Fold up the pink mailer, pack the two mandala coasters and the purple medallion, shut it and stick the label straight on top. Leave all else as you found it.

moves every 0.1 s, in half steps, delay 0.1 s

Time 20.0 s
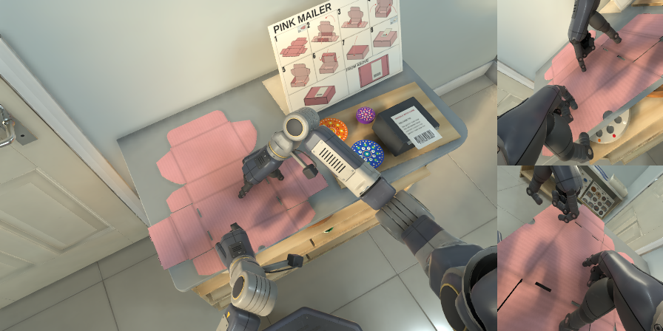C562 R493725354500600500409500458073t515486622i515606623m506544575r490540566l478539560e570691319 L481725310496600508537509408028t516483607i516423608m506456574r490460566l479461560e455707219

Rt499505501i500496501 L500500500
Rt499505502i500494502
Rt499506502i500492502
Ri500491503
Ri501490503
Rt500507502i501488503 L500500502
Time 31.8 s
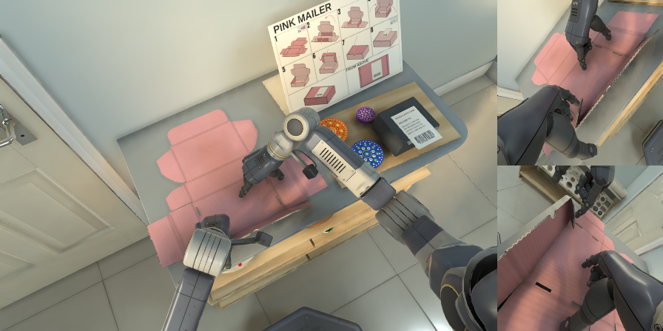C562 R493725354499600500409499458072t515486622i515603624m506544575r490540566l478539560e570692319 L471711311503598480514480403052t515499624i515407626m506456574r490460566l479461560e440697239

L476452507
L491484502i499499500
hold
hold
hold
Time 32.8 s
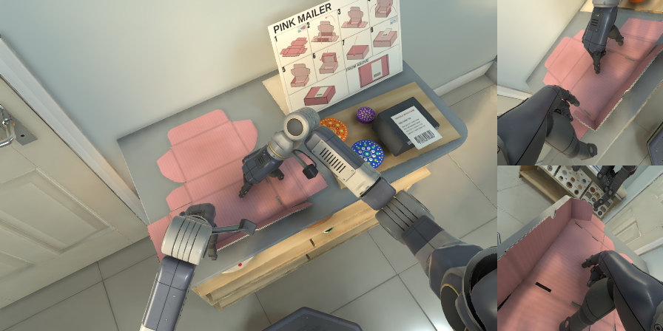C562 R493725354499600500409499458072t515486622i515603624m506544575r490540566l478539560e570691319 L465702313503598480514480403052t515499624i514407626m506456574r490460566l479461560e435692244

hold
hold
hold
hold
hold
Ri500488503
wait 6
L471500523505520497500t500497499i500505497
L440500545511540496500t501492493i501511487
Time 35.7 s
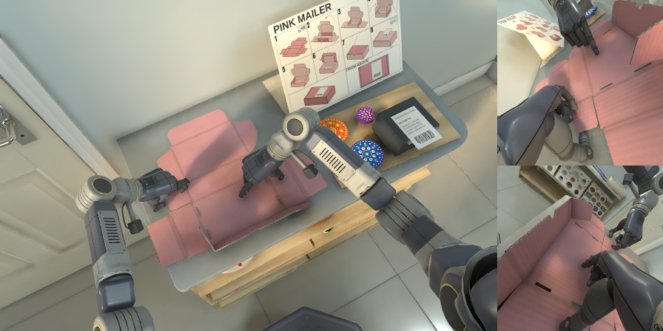C562 R493725354499600500409499458072t515486622i516603625m506544575r490540566l478539560e570692319 L434729348508599506420510441028t516483607i516423608m506456574r490460566l478461560e431677261

L513504505
L513502507
L509494504t501500500
L505490503
L498494500
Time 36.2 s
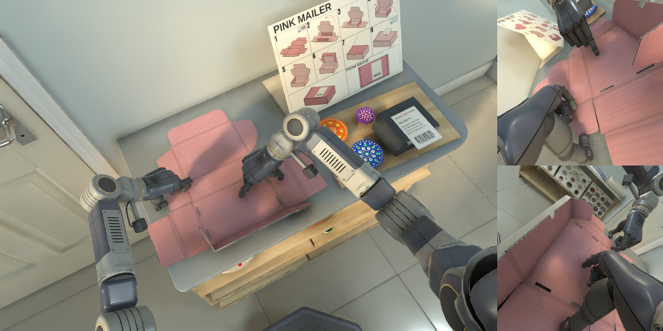C562 R493725354499600500409499458072t515486621i515603624m506544575r490540566l478539560e570692319 L435728348508600506420510441030t515484607i516423608m506456574r490460566l478461560e432678261

L493500496
Ri500488503 L493510496t501499499
L496514497
L504508501t499500500
L507506504
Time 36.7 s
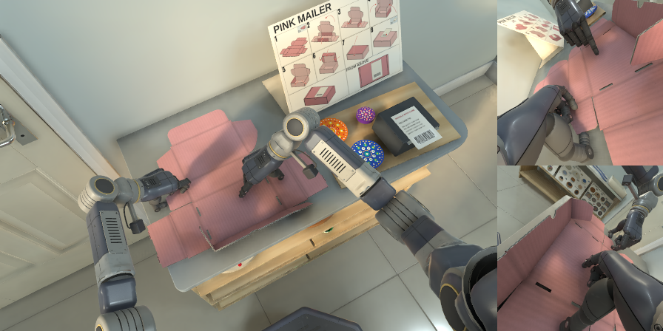C562 R493725354499600500409499458072t515486622i515603624m506544575r490540566l478539560e570692319 L434729348508599506420510441028t517483606i516423608m506456574r490460566l478461560e432678261

L511504506e500496502
L511500506
L509490504
L509478504
Ri501489502 L511472506t501498499
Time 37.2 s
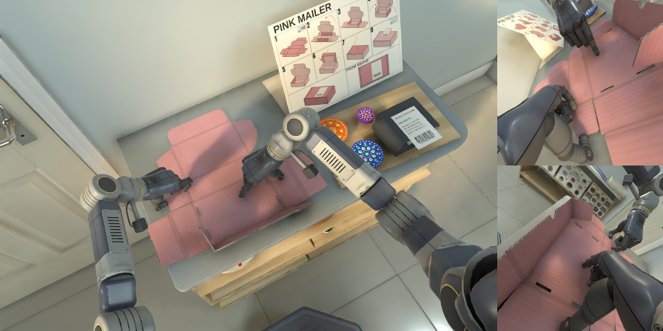C562 R493725354499600500409499458072t515486621i515603624m506544575r490540566l478539560e570691319 L435728349508600506420510441030t515485607i516423608m506456574r490460566l478461560e431677261

L511476506
Ri501489503 L509486504t501497499
hold
Lt501497498
Ri502489502 Lt501496498
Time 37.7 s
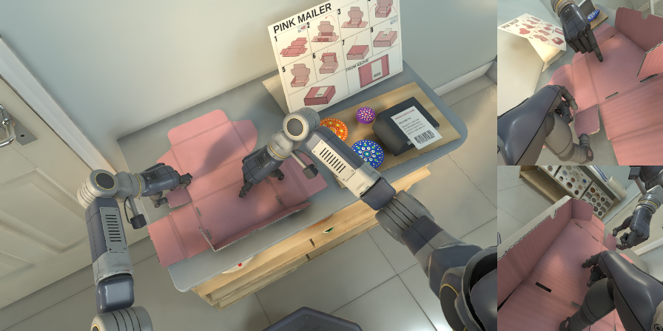C562 R493725354499600500409499458072t515486621i515602625m506544575r490540566l478539560e570691318 L436723349508600506420510441030t516485608i516423608m506456574r490460566l478461560e431676261

hold
L513492505
Ri501489503 L522478511
L530470514
L536472515
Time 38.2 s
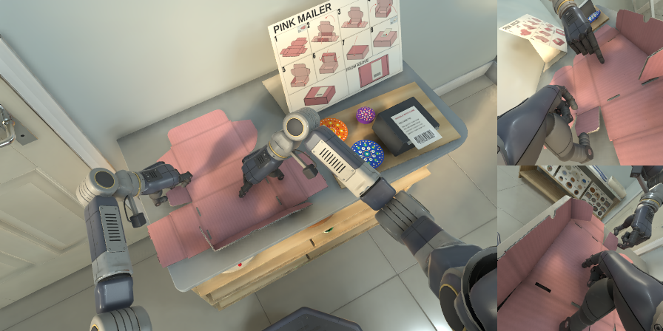C562 R493725354498600500409499458072t515486621i515603624m506544575r490540566l478539560e570691318 L437721349508600506420510441029t516483607i516423608m506456574r490460566l478461560e430676261

L539480518
L541488518
L543494521
L543498521
L541498520t500501500
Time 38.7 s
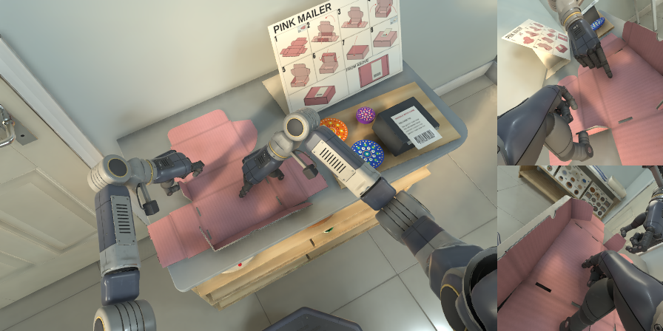C562 R493725354499600500409499459072t515486622i515603625m506544575r490540566l478539560e570691319 L446715354508600506420510441026t517481606i516423608m506456574r490460566l478461560e432675264

L541506520e511496515
L535516517t500502500
L526526515
L522538513t499502500
L524544513
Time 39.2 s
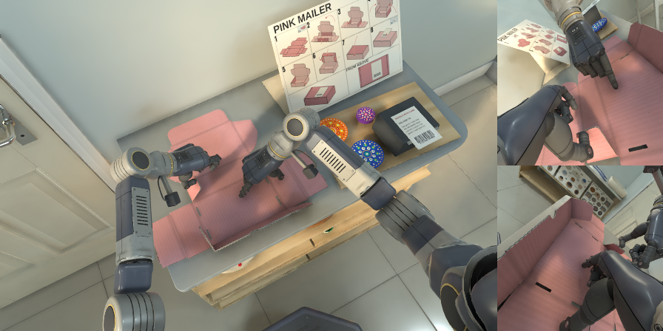C562 R493725354499600500409499458072t515486622i515603625m506544575r490540566l478539560e570691318 L456717359508599506420510441027t517482606i516423608m506456574r490460566l478461560e436675268

L518540510
L511528506t500501500
L502502502
L496474499
L489450494
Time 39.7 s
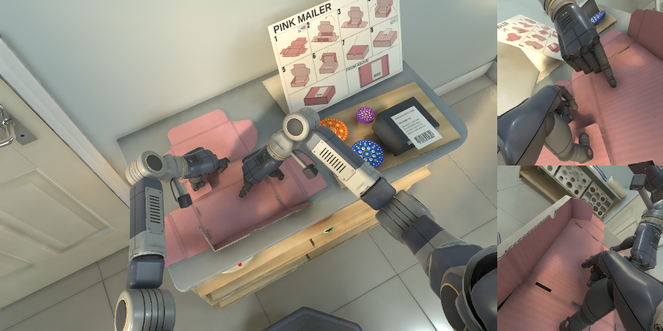C562 R493725354499600500409499458072t515486622i515603625m506544575r490540566l478539560e570691318 L460725361508599506420510441028t516483607i516423608m506456574r490460566l478461560e440676269

L480434490
L462442474500502500500
L445466450500504498500e461502462
L434486434501504494500
L431488429503504495500
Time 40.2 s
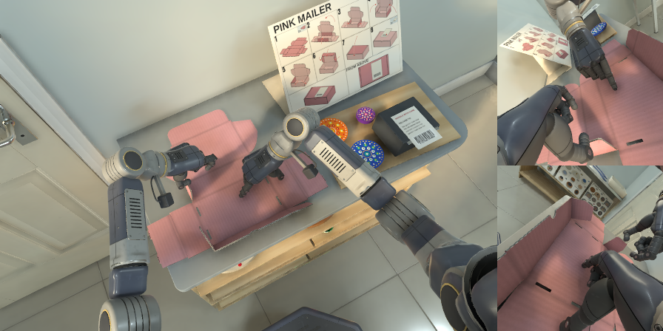C562 R493725354499600500409499458072t515486622i515603625m506544575r490540566l478539560e570691319 L452711354508599507419511442029t516483607i516423608m506456574r490460566l478461560e433675264

L431494427503506496500
L434502424501506496500
L445520420501506494500
L457538420501504494500e494530436
L469550422501504496500
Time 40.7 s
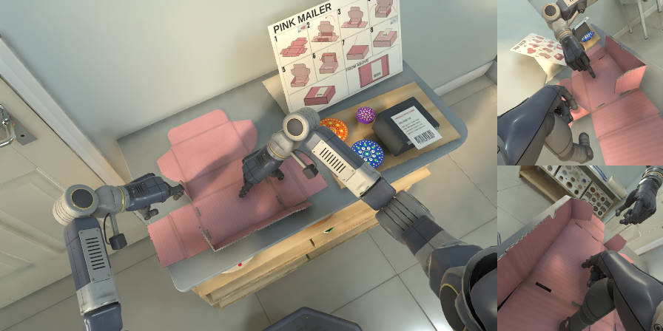C562 R493725354499600500409499458072t515486622i515603625m506544575r490540566l478539560e570691319 L434711333513599509417516446029t516483607i516423608m506456574r490460566l478461560e426682248

L476554426501506496500
L486548446
L494538478
L498524498
Rt499506501 L502510502500500500500
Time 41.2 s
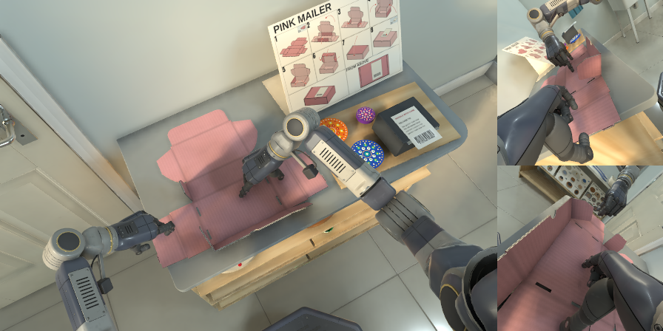C562 R493725354499600500409499458072t515486622i515603625m506544575r490540566l478539560e570691319 L428724317517598510416519449029t516483607i516423608m506456574r490460566l478461560e429689235

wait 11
Rt498506501
hold
hold
hold
hold
hold
hold
hold
L500518502
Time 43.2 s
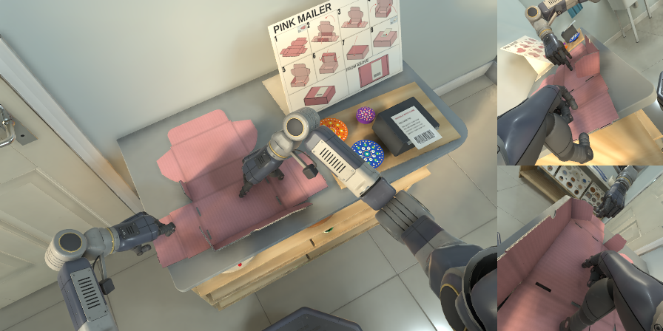C562 R493725354499600500409499458072t515486622i515603625m506544575r490540566l478539560e570691319 L428725318517598510416520449029t516483607i516423608m506456574r490460566l478461560e429690235

L502532502
L507524504
L511508504
L513500507
L513496507
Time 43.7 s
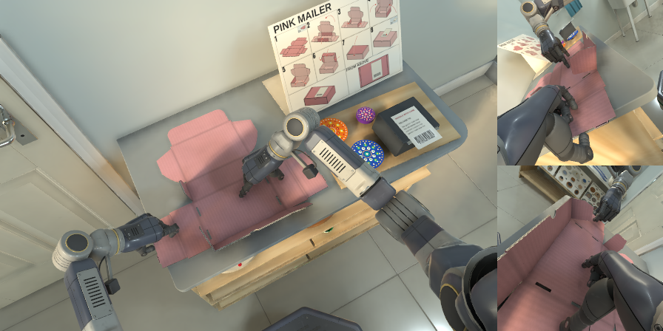C562 R493725354499600500409499458072t515486622i515603625m506544575r490540566l478539560e570691319 L430729318517598510416519449029t516483607i516423608m506456574r490460566l478461560e430691236

L511488506t500499500
L509480504
L509470504
L509466504t500497499
L507478504
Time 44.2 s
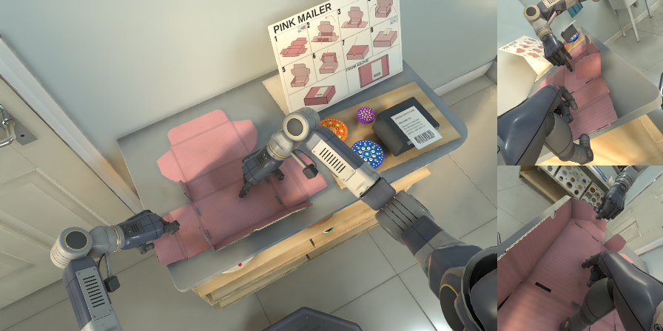C562 R493725354499600500409499458072t515486621i515602625m506544575r490540566l478539560e570691319 L431724319516598510416519449030t516485607i516423608m506456574r490460566l478461560e430690236

hold
L505498503t500497499
hold
hold
L513486507t500497499
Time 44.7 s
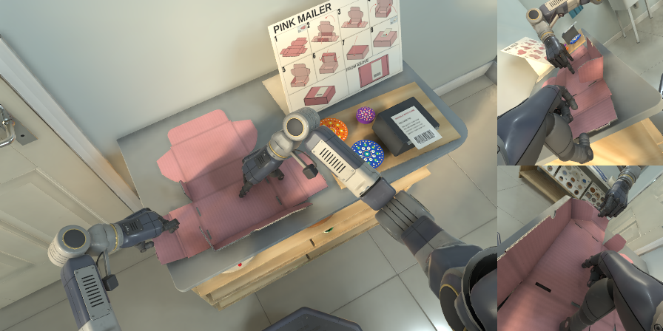C562 R493725354499600500409499458072t515486621i515602625m506544575r490540566l478539560e570691319 L431722319516598510416519449029t516484607i516423608m506456574r490460566l478461560e430690236

L522472513e491492504
L529468516
L534474515500502500500t500498499
L538492512500506498500t500498499
L539510510501510496500
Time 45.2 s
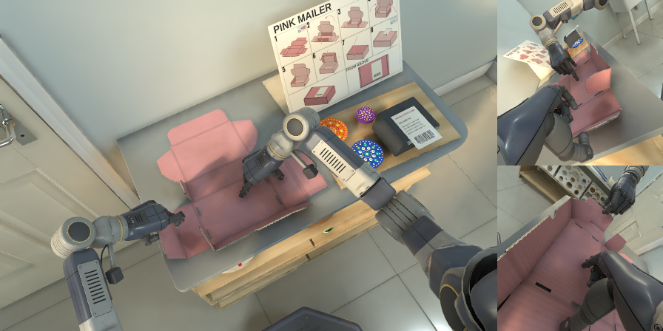C562 R493725354499600500409499458072t515486621i515602625m506544575r490540566l478539560e570691319 L436715321516598510416519450027t516482606i516423608m506456574r490460566l478461560e428689237

L538508512501508496500
L534492515t500500499
L530472514t500501500
L526460511
L532460515
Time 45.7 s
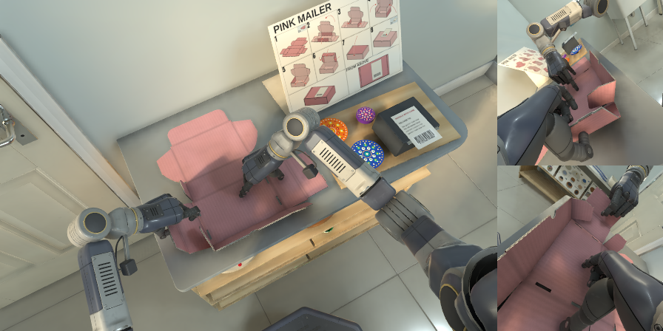C562 R493725354499600500409499458072t515486621i515603625m506544575r490540566l478539560e570691319 L446713325519598510414521454027t516482606i516423608m506456574r490460566l478461560e430689240

L537464520t500501500
L540472522
L543480521t500501500
L543488521
L542494523
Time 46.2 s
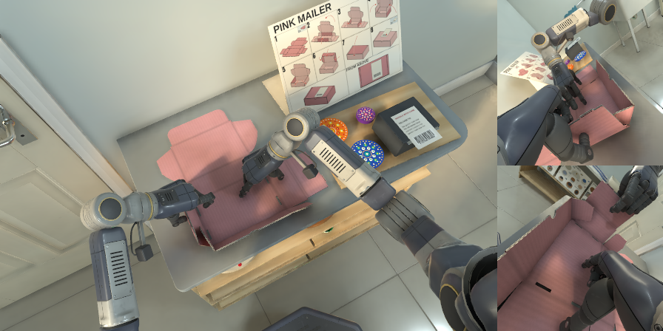C562 R493725354499600500409499458072t515486621i515602625m506544575r490540566l478539560e570691319 L456705329518598510414521454029t516484607i516423608m506456574r490460566l478461560e431688245

L544498523503500495500e507500514
L544504523506500489500
L541510520507500485500
L535514517507500483500t500498499
L526516513507500483500t500497499
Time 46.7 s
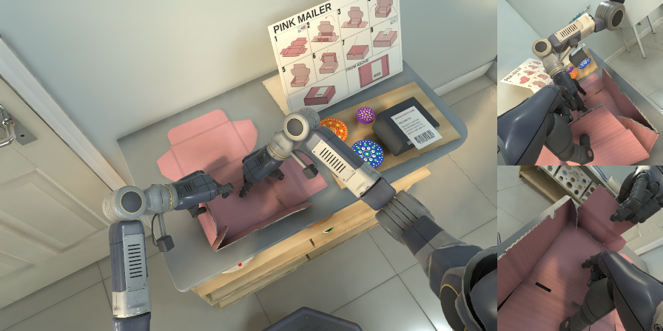C562 R493725354499600500409499458072t515486621i515602625m506544575r490540566l478539560e570691319 L467705335525596513415529455031t516486607i516423608m506456574r490459567l478461560e434689248

L515512509507498487500
L494484499t500495498r500502498
L474454489500500500500t500494498
L452444474498500510500t500495498r500502497
L436452463498500520500r500500499
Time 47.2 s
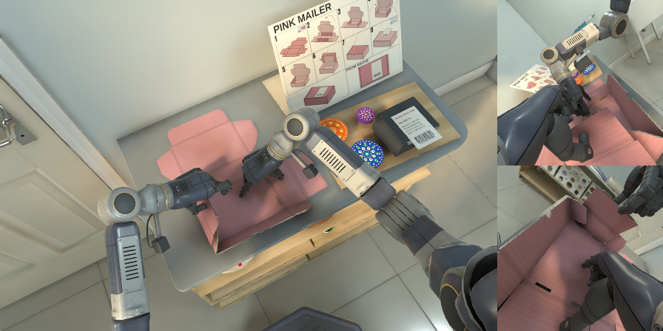C562 R493725354499600500409499458072t515486622i516603625m506544575r490540566l478539560e570691319 L465699334529594516416533456027t516481606i516423608m506456574r490460566l478461560e434689248

L439466459502502531500t500501500e463474480
L452480464505504536500t500502501r500499501e468478477
L474492478504502523500
Lt500502501
hold
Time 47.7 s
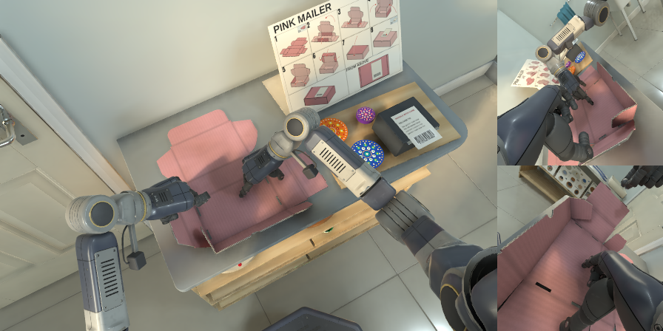C562 R493725354499600500409499458072t515486622i515603625m506544575r490540566l478539560e570691319 L452692326506598519410514458027t516482606i516423608m506456574r490460566l478461560e426684243

hold
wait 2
Lt500501502i499498503
Lt501506510i498491512
Lt501516516i499481516
Lt498523513i500476511
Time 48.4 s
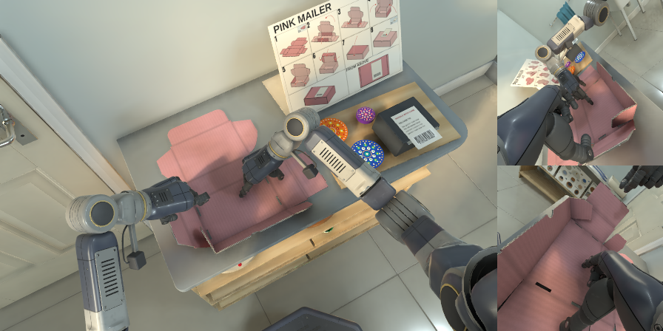C562 R493725354499600500409499458072t515486622i515603625m506544575r490540566l478539560e570691319 L452692326507598518410514458036t517487614i514416617m506456574r490460566l478461560e426684243

Lt498520506i501486504
Lt500512500i501493499
Lt500505499
hold
hold
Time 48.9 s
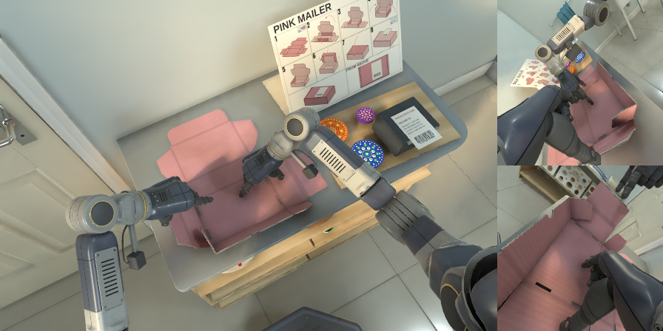C562 R493725354499600500409499458072t515486622i515603625m506544575r490540566l478539560e570691319 L452692326507598518410514458069t515512623i515399625m506456574r490460566l478461560e426684243

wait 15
Rt499506501
R503506496t500516504i500489502 L520506510496500501500t500487501i500507500
R503468496t500515503i500491501 L556516527489498502500t500490502i500507501
R507428495498502498500i500493500 L585524544483496503500t500481503i500515503m500500498r500500498l501500498
R515400489500506500500i500498499e509476524 L603526547481496504500t500495500i500503500m501500500r500501500l501500500
R529416475501520496500t500513501i500488501m500500498r500500499l501500498 L596546542485496505500t500500499i500499499m500500501r500500501
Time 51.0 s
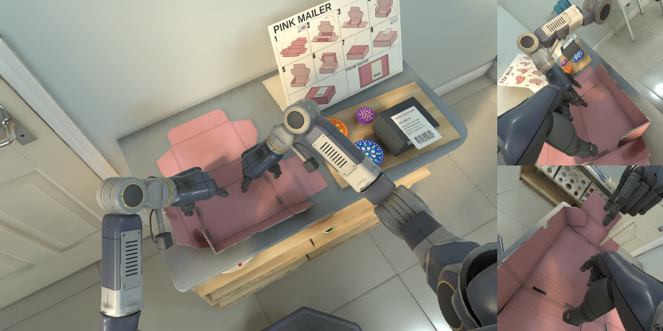C562 R493715354500600499409500460052t515501625i515593625m506544575r490540566l478539560e570690320 L465697333505600508411508455048t516496626i515410628m506456573r490460565l479461559e429683250

R547456460500544492500t500500499i500499500m501500500r499500500l500500499 L567578530489496506500t500503499i500494498m500500501r500500501
R559488449498560489500t500497500r499500500 L537600518493498505500t500500499i500499499e527520507
R564498445496562487500t500494499i500506499m500500501r500500501l500500501 L517602507497500504500i500502500
R564500444496562487500i500505500 L504576501
R566502444496564487500i500501500 L500534498t500485500i500514500m500500498r500500498l500500498
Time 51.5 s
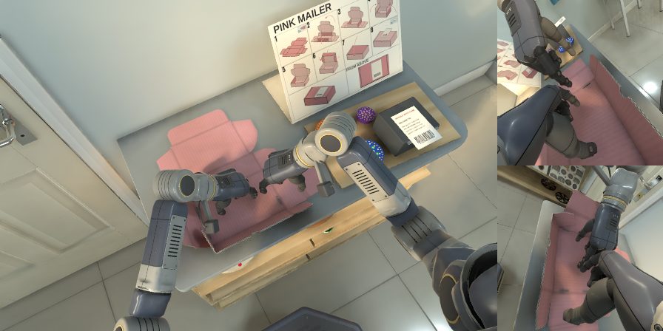C562 R508706342508600497400508505051t515502624i515592625m506544574r490540566l478539560e579697311 L478719339500600499412500453049t516496624i515408626m506456574r490460566l479461560e437685258

R568504444496564487500 Lt499500500i500501499m499500500r500500499l500501500
R568504444498562487500 Lm500500501
R566502446499560485500 Lm500500501r500500501l500500501
R564502447497558485500 Li500498500
R549502461496544489500
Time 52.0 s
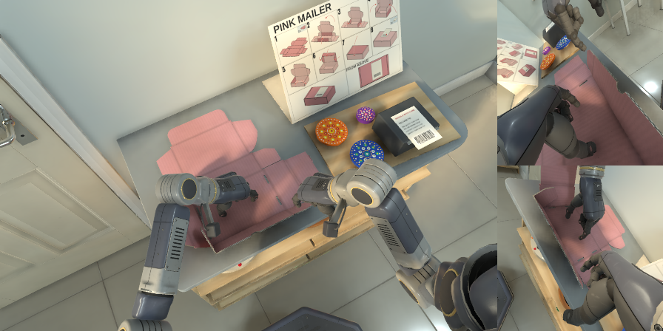C562 R527706327513598488422518560051t515501624i515592625m506544574r490540567l478539560e581707288 L478721339500600500412500453048t515496624i515410625m506456574r490460566l479461560e438687257

R524502480499520494500 Lt500501500
hold
R500502500498500498500
hold
R500500498 L500500498
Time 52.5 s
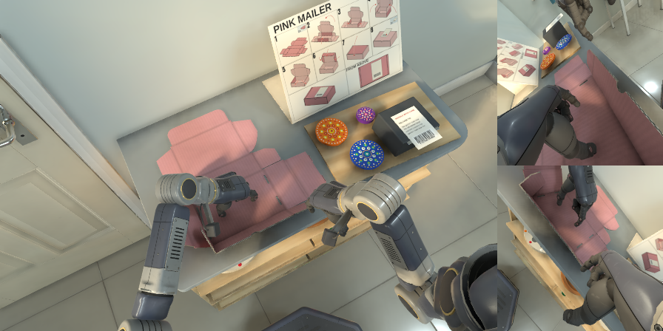C562 R531707323515598485432521570051t515501624i515592625m506544574r490540567l478539560e579709281 L478721339500600500412500453049t515497624i515410625m506456574r490460566l479461560e438687257

hold
hold
L501498496
hold
L501500496
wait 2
L500506498500498502500t500502500i500498500
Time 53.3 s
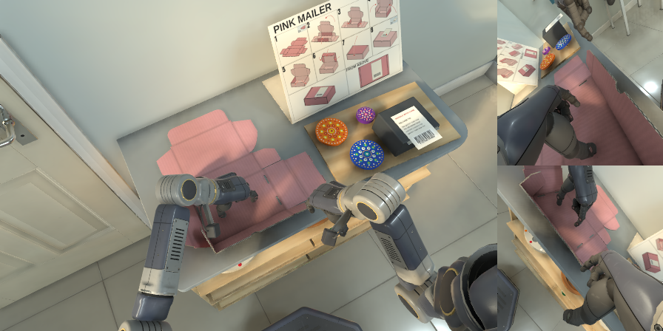C562 R531707323515598485432522570051t515501624i515592625m506544574r490540567l478539560e580709281 L478721339500600500412500453049t515497624i515410625m506456574r490460566l479461560e438687256

L500514498
L500518498
L500518500
L500516500
L500520498
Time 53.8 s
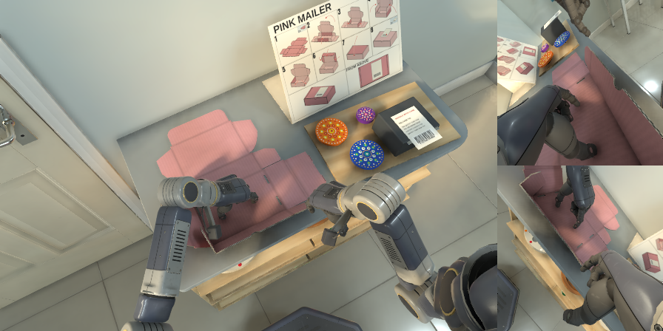C562 R531707323515598485432522570051t515501624i515592625m506544574r490540567l478539560e580709281 L478724339500600500412500453051t515499624i516408625m506456574r490460566l479461560e438688256

L498526498
L498532498i499498500
hold
hold
Lt501498501i499497500
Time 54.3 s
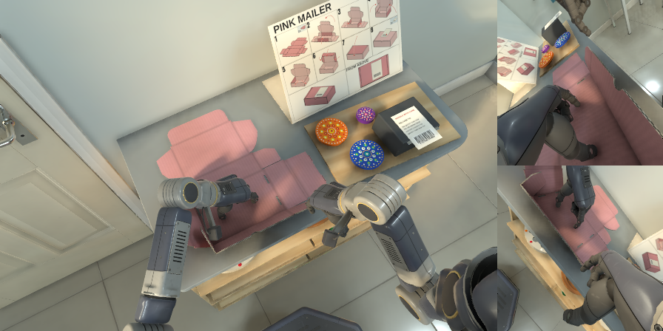C562 R532707323515598485432521570051t515501624i515592625m506544574r490540567l478539560e579709281 L479724339500600501412501453052t515500624i515409625m506456574r490460566l479461560e439688256

hold
R500504502 Li499496500
R499522506
R496542509
R496554511 Li499495500
R497550516502500502500
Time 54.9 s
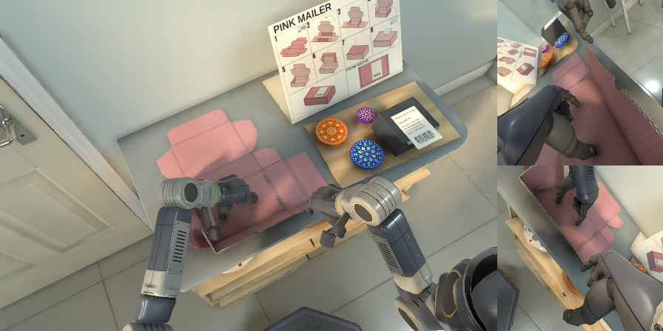C562 R531713324515598485432522570051t515501624i515592625m506544574r490540567l478539560e578710275 L479724339500600501412501453051t515499624i515409626m506456574r490460566l479461560e439688256

R491516533 L498534498i499495499
R485484556i499508499 Lt501498500
R460476576i499511498 Lt501491501i501507501m500500498r500500499l500500499
R436482577i499513498 Lt502483500i502516501m500500497r500500497l500500497
R427486547i500510498 Lt502483501i502515501m500500497l501500497
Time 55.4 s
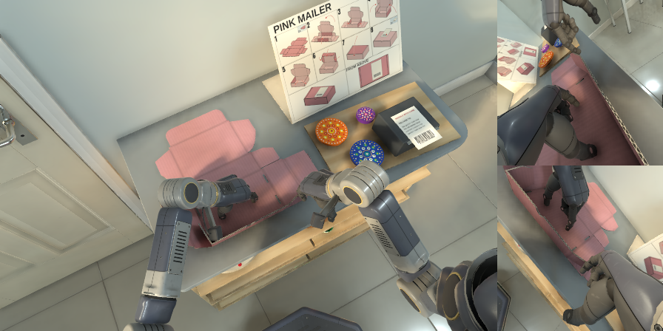C562 R525713336514598486432520570050t515501624i515590625m506544574r490540567l478539560e580708285 L479724339500600501412501452052t514500624i514408626m506456573r490460565l479461559e439688256

R432488515i500507499e484474568 Lt501484500i501512500m500500497r500500497
R439494488500500500500e482484539 Lt500485501i500511501m500500497r500500497l501499498
R449496469i500502500e480492518 Lt500486501i500510501m500500497r500500497l501500498
R460500453i501500500 Lt500489501i500508501m500500497r500500497l500500498
R474504448i501498501 Lt500490501i500507501m500500497r500500497l500500498
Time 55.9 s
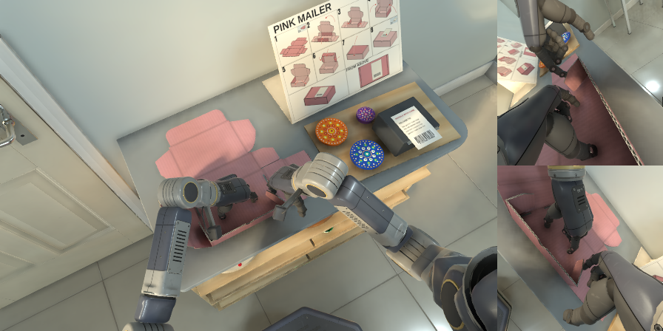C562 R509711335515598485432521570054t515501624i514598624m506544574r490540567l478539560e576702302 L479724339500600501412501453052t515500624i515409626m506456568r490460561l479460555e439688256

R488510449i501497501 Lt501488501i501509501m500500497l500500498
R497510455i501497501 Lm500500497r500499498l500499498
R500508471i501497501 Lt501485500i501513500
R501504494i501497501 Lt501483500i501514500m500499498l500499499
R500496522i500497500 Lr499499499l500499499
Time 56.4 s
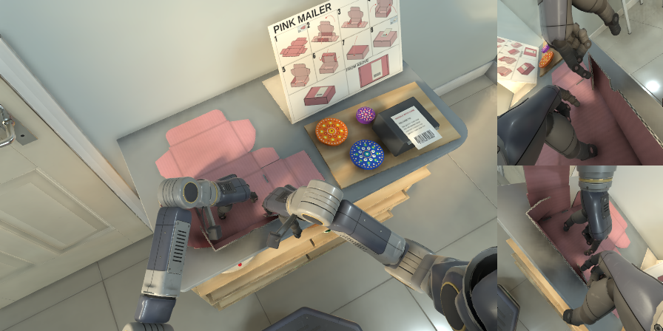C562 R506713324514598485432520570053t515501624i515594625m506544574r490540567l478539560e575705296 L478724339500600501412501452053t515500624i515408626m506456564r491459558l479459552e439688256

R500484543500500500500i500497500 Lt501486501i501511501
R503458545504500503500 Lt501490501i501508501r499499499l500499499
R502440539511502508500 Lt500492501i500506501r500498500
R493460525524508523500i500501500 Lt500494501i500504501m500500502r500499501l500500501
R484492509538512534500i500501500 Li500503500m500501503r500500502l501501502
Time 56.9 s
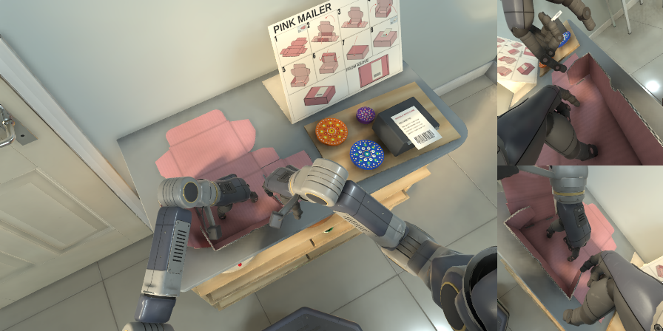C562 R506703334509599492432512572051t515501624i515591626m506544574r490540567l478539560e574701305 L479724339500600501412501452053t515500624i515409626m506455563r490458557l478458551e439688256

R484514501538512534500e526546369 Lt500495501m500501504r500501503l501502503
R484522499533510529500e514536348 Lt500492500i500505500
R484540501524506521500 Lt500493501i500504501
R489566504513502509500 Lt500494501i500503501m500500501
R492560511 Lt500495501m500500501r500500501l500500501
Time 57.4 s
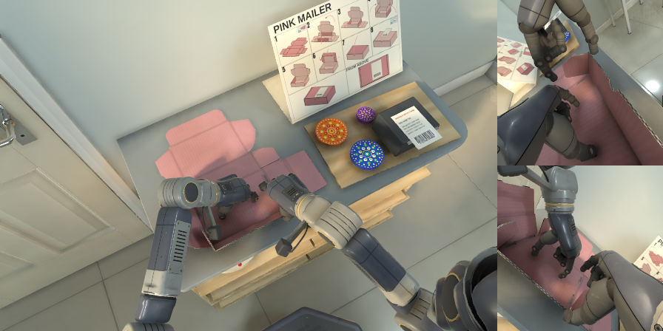C562 R501710336484597520440475576052t515501624i515592626m506544574r490540567l478539560e577710271 L479724339500600501412501452053t515500624i514408625m506456567r490459560l479460554e439688256

R487518522 Lt501496500i501502500m500500502r500500502l500500502
R486490530 Lt501494500i501504500
R485486532 Li501505501l501500500
R489492522 Lt500495501i500504501r500500499
R496496511 Li500503501
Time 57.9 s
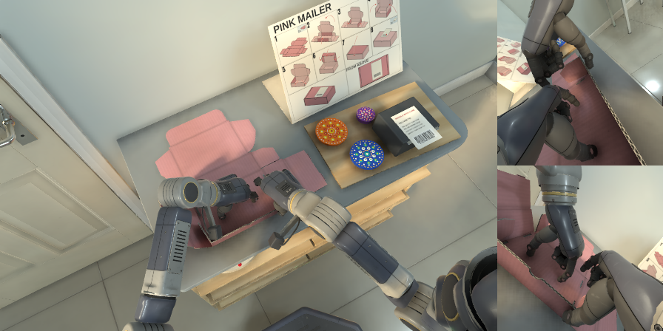C562 R498713342484597521440474576053t515500624i515592626m506544574r490540567l478539560e578710274 L478724339500600501412501452053t515500624i515408625m506456569r490459562l479460556e439688256

R503504496 Lt500496501i500502500r500501500l500500501
R510510482t500503501 Lm500500501r500501501
R511494478 Lt500497500i500501500m500500502r500501502
R507462485t500501500 Ll500500501
R504446493 Lr500500502l500500501
